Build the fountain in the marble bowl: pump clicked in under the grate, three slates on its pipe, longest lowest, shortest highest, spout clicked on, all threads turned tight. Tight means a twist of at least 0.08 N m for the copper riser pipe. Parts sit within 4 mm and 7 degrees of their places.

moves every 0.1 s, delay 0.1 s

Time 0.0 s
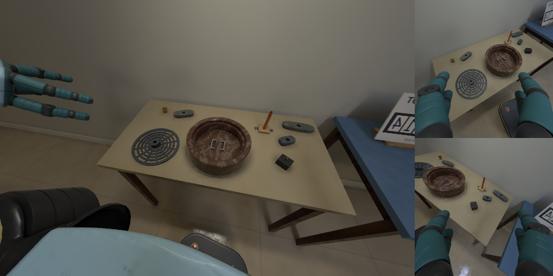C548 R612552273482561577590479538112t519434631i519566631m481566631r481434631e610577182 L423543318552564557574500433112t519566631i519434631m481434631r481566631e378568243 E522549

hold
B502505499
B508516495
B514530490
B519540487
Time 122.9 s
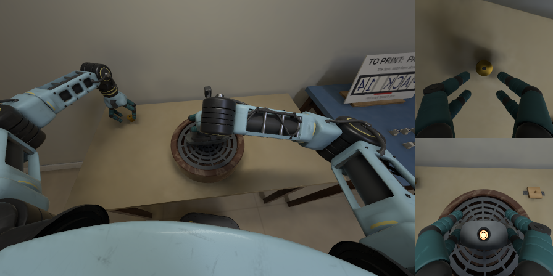C556 R497596329491579561599500515071t518457631i519543631m481547631r481452631e577568291 L399627368500600500595500530045t519531631i519469631m481469631r481531631e391559292 E507556

R501501499e502498500
hold
hold
hold
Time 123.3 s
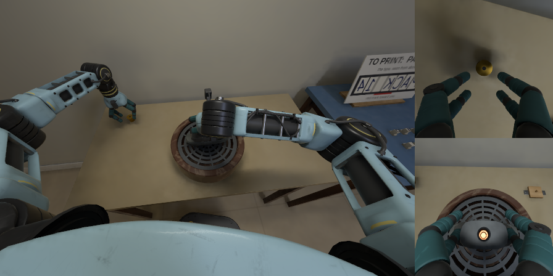C556 R497597329491579561599500515071t518457631i519543631m481547631r481452631e577568291 L399627368500600500595500530045t519531631i519469631m481469631r481531631e391559292 E507556

R501500498
R501501498
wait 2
R501501499t500492500i500507500m500461495r500540495
R501502499t500482500i500518500m500471502r500530502
Rm500473504r500527504
Rm500475504r500525504
Rm500477503r500523503
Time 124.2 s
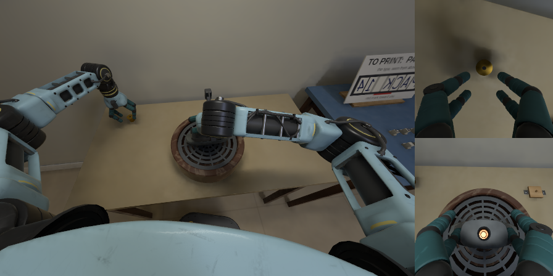C556 R497597330491579561599500515102t518440632i519558632m481548634r481452634e577568291 L399627368500600501595500530045t519531631i519469631m481469631r481531631e391559292 E507556

Rm500480502r500520502
Rm500482501r500518501
Rm500485501r500515501
Rm500488501r500513501
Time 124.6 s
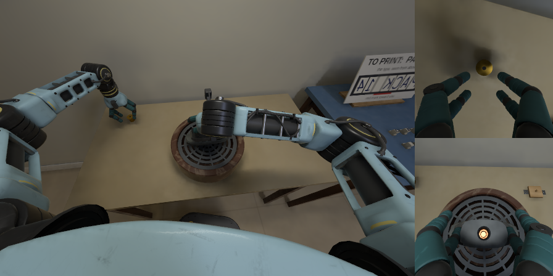C556 R497597330491579561599500515106t518439631i519561631m481549635r481451635e577568291 L399627368500600501595500530045t519531631i519469631m481469631r481531631e391559292 E507556

Rm500490500r500510500
Rm500492500r500508500
Rm500495500r500505500
Rm500497500r500503500
Rm500499499r500501499
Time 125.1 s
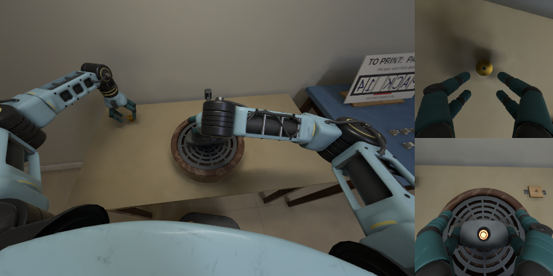C556 R497597330491579561599500515106t518439631i519561631m481549634r481450634e577568291 L399627368500600500595500530045t519531631i519469631m481469631r481531631e391559292 E507556

Rm500501499r500499499
Rm500503499r500497499
R501497499m500505499r500496499 L501502499
R501491498m500508498r500493498 L500507501
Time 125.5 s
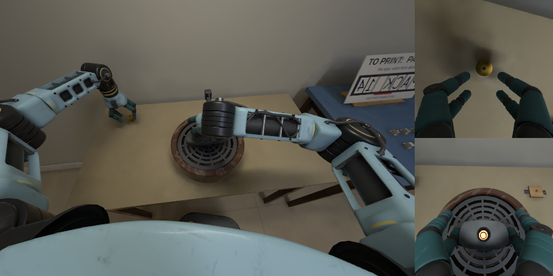C556 R497598330491579561599500515106t518439631i519561631m481551633r481448633e577568291 L399627368500600500595500530045t519531631i519469631m481469631r481531631e391559292 E507556

R501484499m500508498r500492498 L500515502
R501479499 L500523502499500500500
R509475500m500504499r500496499 L499525501
R523472500499501500500e518488497 L500521500
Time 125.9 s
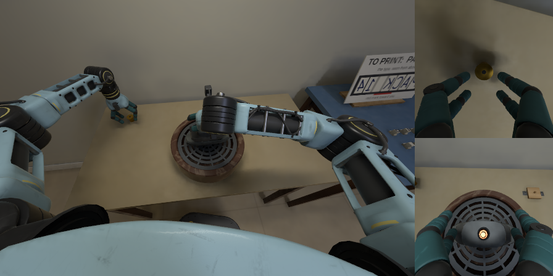C556 R497592330491579561599500515106t518439631i519561631m481559632r481441632e577566292 L399632369500600500595500530045t519531631i519469631m481469631r481531631e394561294 E507556

R540474501498501500500e533487490 L501513500t500488500i500512500m500512500r500488500
R556479502497502500500r500499500 L502507499
R565487503496502499500 Lt500487500i500512500m500513500r500487500
R569493504496503499500 Lt500494500i500505500m500506500r500494500
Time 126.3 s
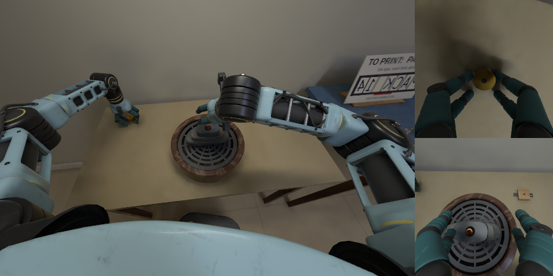C556 R513584330491581559599501514106t518439631i519561631m481561631r481439631e590563286 L399638369500600499595500530024t519519632i519479631m481480632r481520631e395563295 E507556

R571497504496503499500 L500500499t500499500i500499500m500506500r500494500
R571500504496503499500e549496458 Lt500492497i500511496m500510496r500490496
R571503504496503499500 Lt500480491i500529486m500527486r500474486
R571505504496503499500 Lt500471484i500542475m500537475r500464475
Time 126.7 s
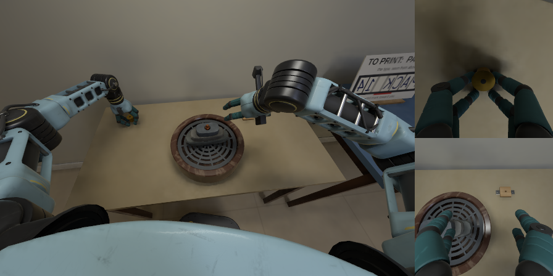C556 R534584332493583555599501511106t518439631i519561631m481561631r481439631e607562272 L399638369500600499595500530021t519518631i519480631m481488630r481512630e395563295 E507556

R571506504496503499500 Li500541475m500528480r500472480
R571508503496503499500 Lt500473486m500526482r500474482
R567509503496502499500 Li500542473m500526481
R560509502496502499500 Lr500473481
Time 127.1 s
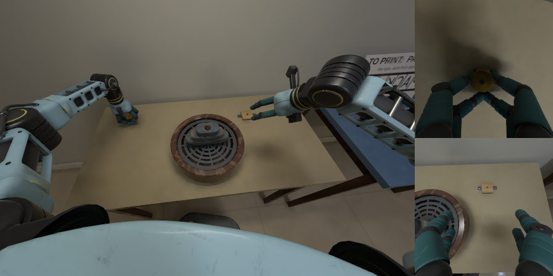C556 R557586333495586552600501508106t518439631i519561631m481561631r481439631e618560256 L399638369500600499595500530018t519515630i519481631m481495627r481505626e395563295 E507556

R549509502497502499500 Lt500473486
R535508501
R522506500
R511504499
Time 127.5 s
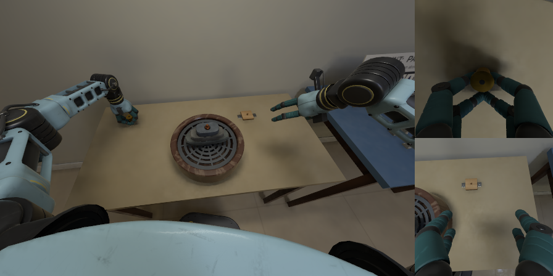C556 R573589334496587549600501507106t518439631i519561631m481561631r481439631e621559248 L399638369500600499595500530018t519515630i519481631m481495627r481505626e394563295 E507556

R505502499
hold
hold
Lt500474486r500474481
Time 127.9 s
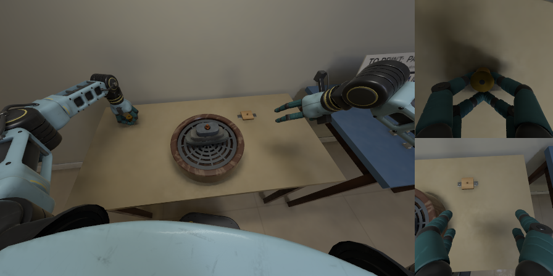C556 R575590334497587549600500506106t518439631i519561631m481561631r481439631e621559247 L399638369500600499595500530018t519515630i519481631m481495627r481505626e395563295 E507556

hold
hold
L502493498
L505488496501502500500
L515480491501506500500
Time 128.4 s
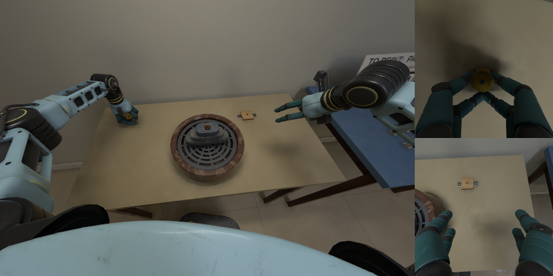C556 R575590334497587549600500506106t518439631i519561631m481561631r481439631e621559247 L399637369500600499595500530018t519515630i519481631m481495627r481505626e394562294 E507556

L526475485500511500500
L538469479500516500500e486485489
L547466475500520500500e488483491
L553465471499523500500e491487492
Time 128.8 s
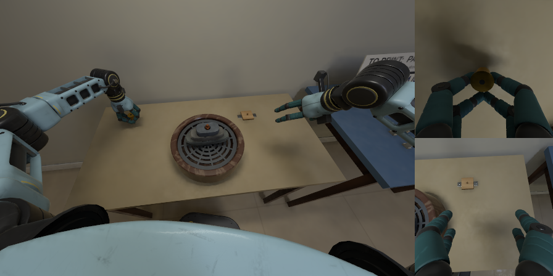C556 R575590334497587549600500506106t518439631i519561631m481561631r481439631e621559247 L410627363499600501599501514018t519515630i519481631m481495627r481505626e389558290 E507556

L555466470499524500500e495489496
L555466470499524500500
L555467470499524499500
L556467470499524499500
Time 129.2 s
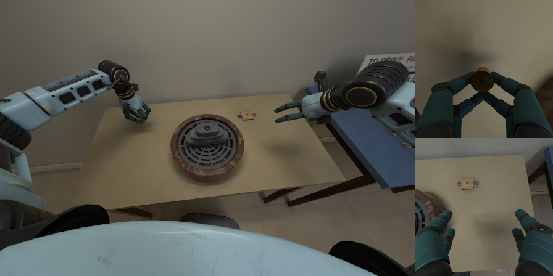C556 R575590334497587549600500506106t518439631i519561631m481561631r481439631e621559247 L426617355499600501600501490018t519515630i519481631m481495627r481505626e387555289 E507556

L556468470499524499500
L556468470499524500500t499474487
L556469470499525500500
L556470470499525500500
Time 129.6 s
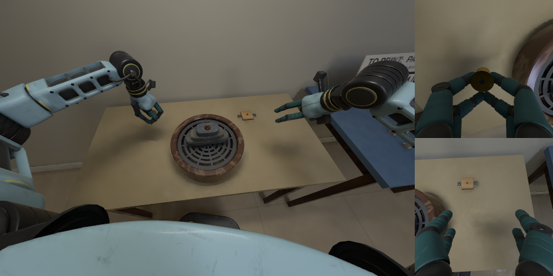C556 R575590334497587549600500506106t518439631i519561631m481561631r481439631e621559247 L444607345499600501593501463018t519515630i519481631m481495627r481505626e390552292 E507556

L556470470499525500500
L556471470499524500500e525488521
L556471470499524499500
L555472470499524499500
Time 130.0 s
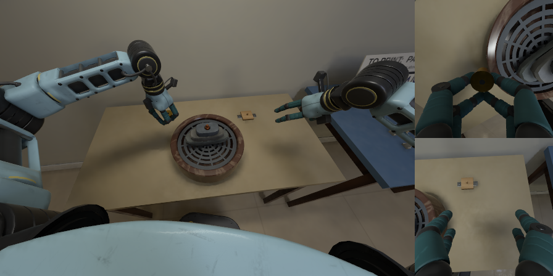C556 R575590334497587549600500506106t518439631i519561631m481561631r481439631e621559247 L463597335499600501579501439018t518515630i519481631m481495627r481505626e397549299 E507556

L555474470499524499500
L551478472499522500500
L545483475500520500500
L534489481500515500500
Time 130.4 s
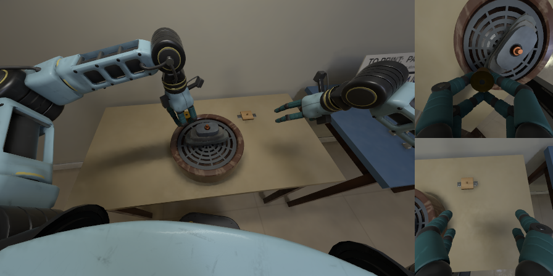C556 R575590334497587549600500506106t518439631i519561631m481561631r481439631e621559247 L481589326499600500560501420018t518515630i519481631m481495627r481505626e409545306 E507556

L523494487500510499500
L512498492500506499500t501475487i500542472
L505501495
hold
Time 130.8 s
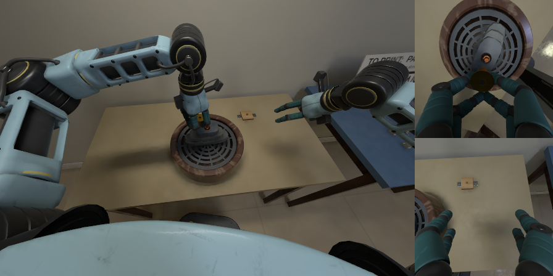C556 R575590334497587549600500506106t518439631i519561631m481561631r481439631e621559247 L489587321499600501550501413018t519515630i519481631m481495627r481505626e414545308 E507556

hold
hold
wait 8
L502501501
L506502503
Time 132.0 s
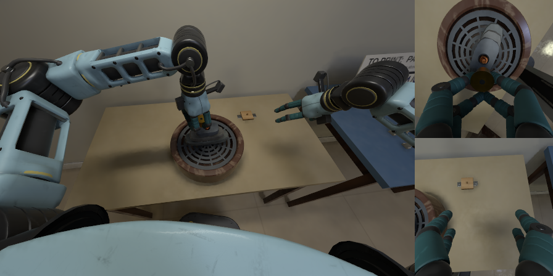C556 R575590334497587549600500506106t518439631i519561631m481561631r481439631e621559247 L489588321500600500550501413018t519515630i519481631m481495627r481505626e414545308 E507556

L510505505
L512507505t499475488i501542471
L509509504
L504510501
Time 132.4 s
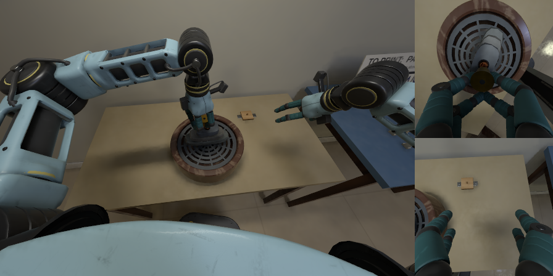C556 R575590334497587549600500506106t518439631i519561631m481561631r481439631e621559247 L492590323499600500550501413018t519515630i519481630m481495627r481505626e418546309 E507556

L501509500i501542472
L499509499i501541473r500474482
L499509499
L499510499
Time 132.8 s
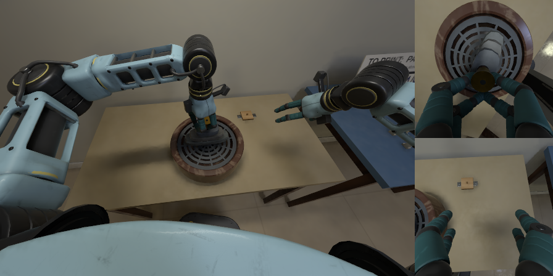C556 R575590334497587549600500506106t518439631i519561631m481561631r481439631e621559247 L493592324500600501549501413018t519516630i519482630m481495627r481505626e418547310 E507556

L499510499i501540474m500525482r500475482
L499510499i501540474
hold
Li501540474m500526482r500474482
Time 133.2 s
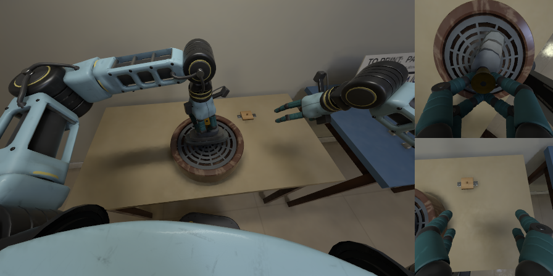C556 R575590334497587549600500506106t518439631i519561631m481561631r481439631e621559247 L493595324500600501550501413017t518516630i519482630m481495627r481505626e418548310 E507556

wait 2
L499502499
L499500499
L499498499
L499497499
L499497499
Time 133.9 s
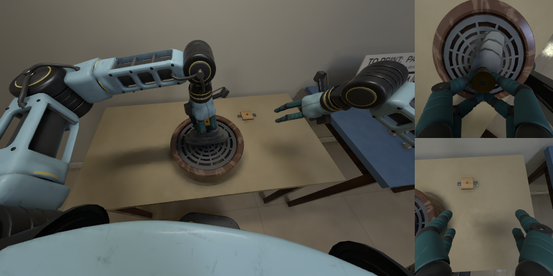C556 R575590334497587549600500506106t518439631i519561631m481561631r481439631e621559247 L493594324500600501550501413017t518516630i519482630m481495627r481505626e418548309 E507556

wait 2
L499499499t500487495i501522490m500514492r500486492
Lt500499500i500499500m500499500r500500499
Lt500502500i500498500m500498500r500502500
Lt500504500i500496500m500496500r500504500
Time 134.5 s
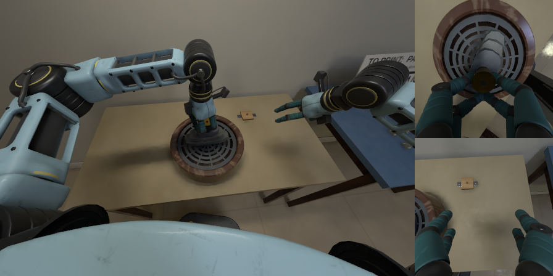C556 R575590334497587549600500506106t518439631i519561631m481561631r481439631e621559247 L493594323500600500549501413022t518517631i519480630m481493627r481507627e418548309 E507556

Lt500510500i500490500m500486502r500514502
Lt500515500i500484500m500480503r500520503
Lt500511500i500490500m500481503r500519503
Lt500505500i500496501m500487502r500513502
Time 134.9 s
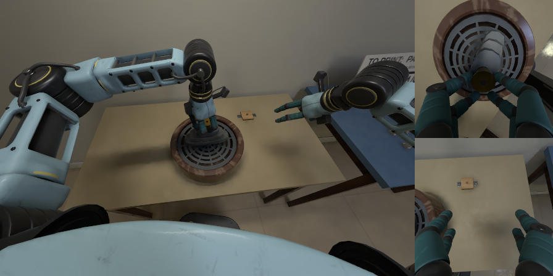C556 R575590334497587549600500506106t518439631i519561631m481561631r481439631e621559247 L493594324500600501549501413044t518529631i519469630m481479630r481521629e418548309 E507556

Lm500492501r500508501
hold
hold
L499495499
